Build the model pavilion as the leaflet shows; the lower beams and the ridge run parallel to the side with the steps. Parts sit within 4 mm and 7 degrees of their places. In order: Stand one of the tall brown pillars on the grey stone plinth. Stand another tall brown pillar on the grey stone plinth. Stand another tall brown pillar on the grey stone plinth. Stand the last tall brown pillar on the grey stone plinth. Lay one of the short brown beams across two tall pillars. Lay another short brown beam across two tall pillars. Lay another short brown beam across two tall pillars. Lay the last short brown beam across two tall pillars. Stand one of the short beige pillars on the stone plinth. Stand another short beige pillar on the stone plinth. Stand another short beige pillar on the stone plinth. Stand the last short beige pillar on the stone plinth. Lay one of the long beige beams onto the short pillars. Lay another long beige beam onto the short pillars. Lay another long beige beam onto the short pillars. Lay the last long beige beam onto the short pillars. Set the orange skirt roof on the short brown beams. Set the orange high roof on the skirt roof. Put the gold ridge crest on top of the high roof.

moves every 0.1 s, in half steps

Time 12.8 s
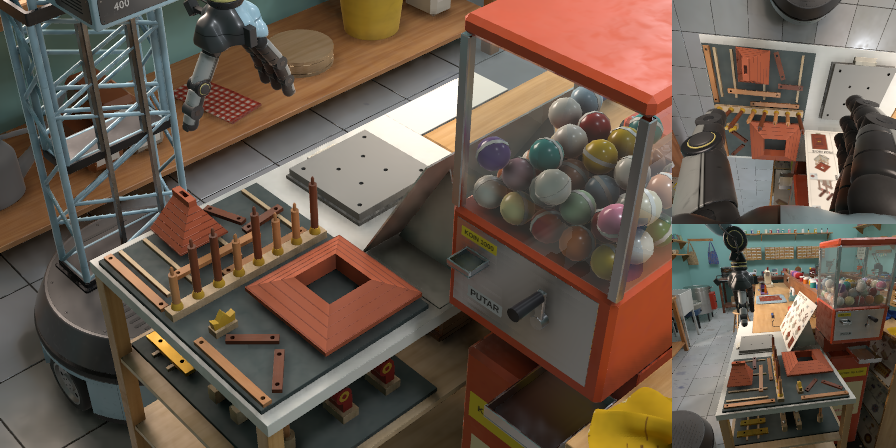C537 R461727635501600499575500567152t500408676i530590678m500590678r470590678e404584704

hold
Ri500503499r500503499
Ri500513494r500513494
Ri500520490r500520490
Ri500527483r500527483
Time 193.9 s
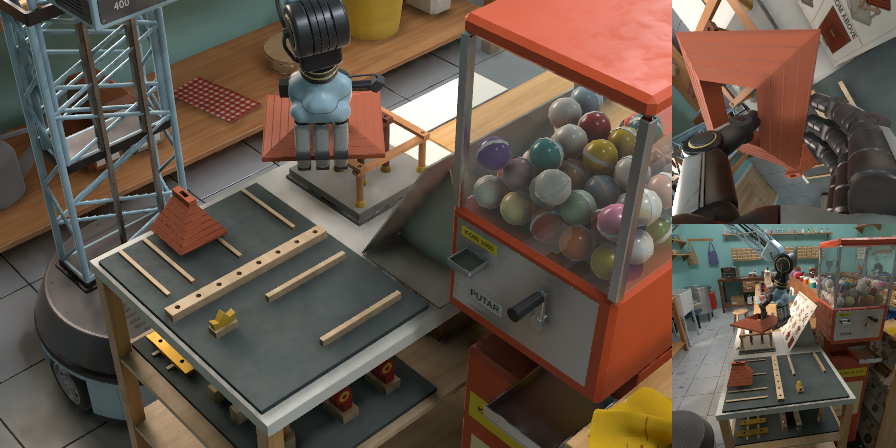C537 R499745631498594533505533406060t500458676i530541678m500541678r470541678e460615695

R589504577502432502500
R589504579502434500500
R587506577502436500500e551518545
R578514568502450500500
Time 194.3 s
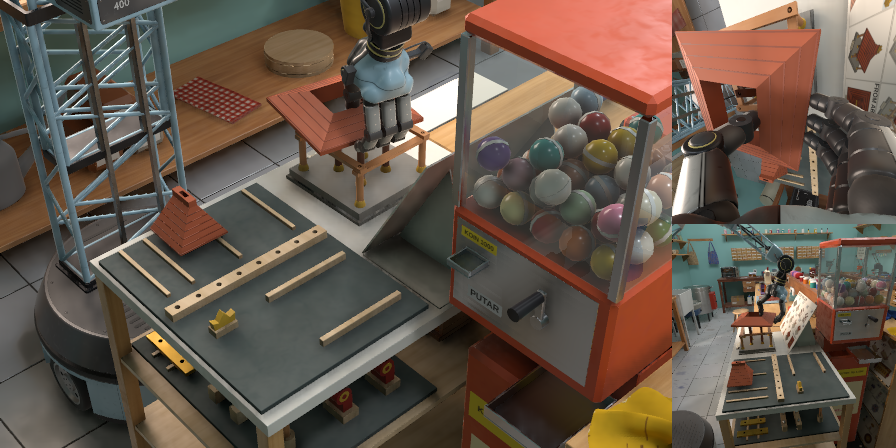C537 R518746647482594529549534420060t500458676i530541678m500541678r470541678e470618704

R565522559502466502500
R540524538502482500500
R520524518502494500500
R505518506
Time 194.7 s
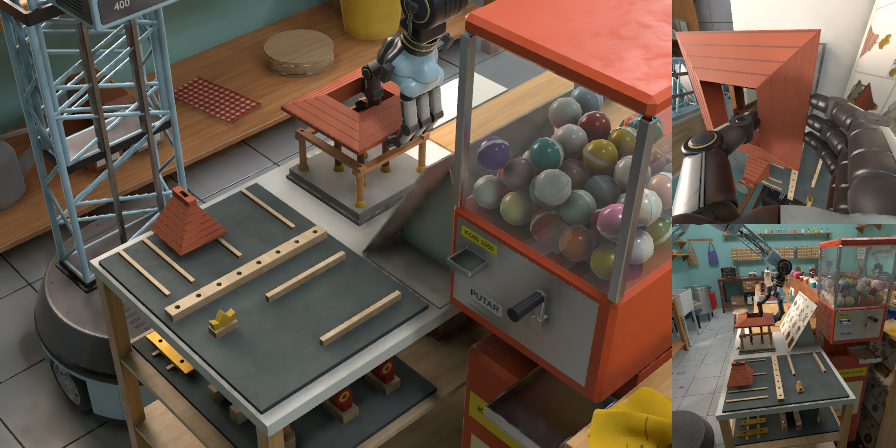C537 R528752656477594525562534429060t500458676i530541678m500541678r470541678e477622708

R502510502
hold
hold
hold
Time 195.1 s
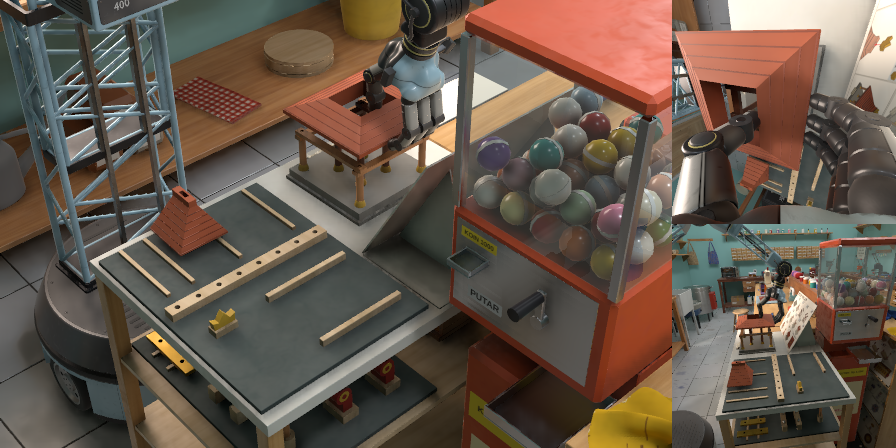C537 R528753656478594526562534429060t500458676i530541678m500541678r470541678e477622707

hold
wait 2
R496506500500500502500
R496512502498500500500
R496510502498500500500
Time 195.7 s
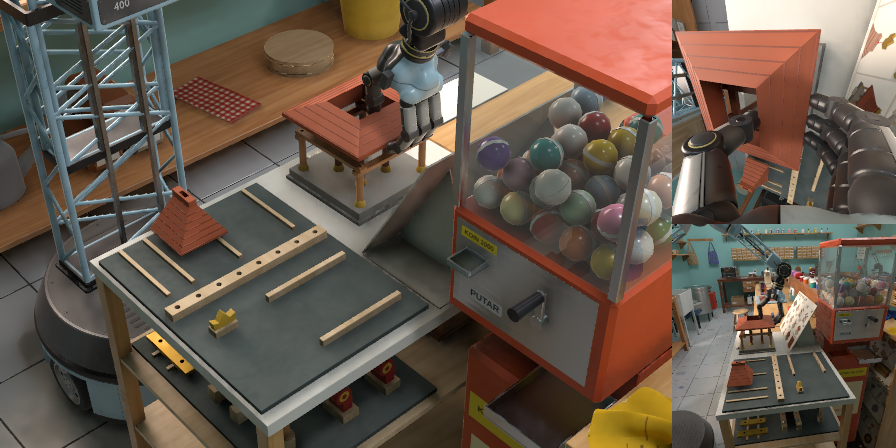C537 R528755657478594525562533429060t500458676i530541678m500541678r470541678e477623708

R498502502
hold
hold
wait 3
R500510500
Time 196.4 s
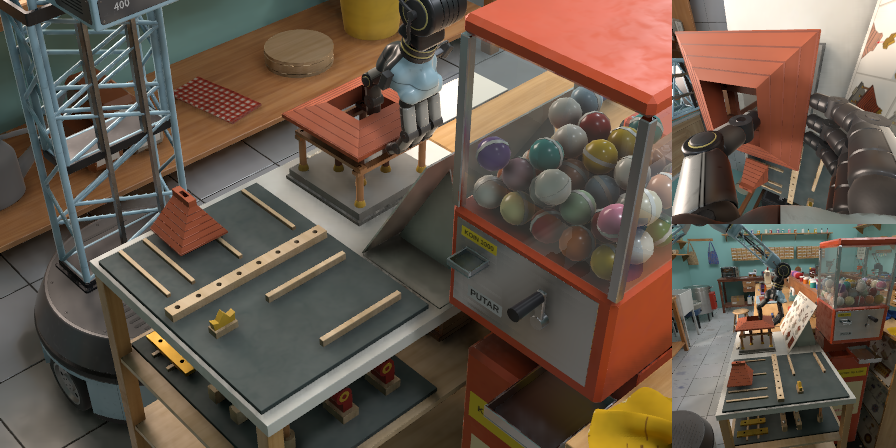C537 R527755657478594524562533428060t500458676i530541678m500541678r470541678e477622708

R500522500
R500528500
R500526500
R498516500
